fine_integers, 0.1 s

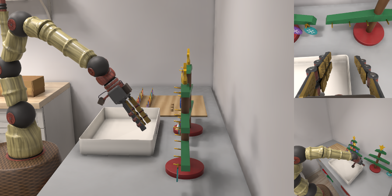R 547 -334 975, 56 -19 -81, -30 -95 1, 56. Base. Camera 351 -1554 1410, 17 95 -26, 98 -18 -3
54749,-33393,97457,28578,-4360,9349,5620,0,0,0

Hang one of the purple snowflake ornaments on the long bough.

55313,-27763,97500,28641,-4295,9445,5621,1,3,0
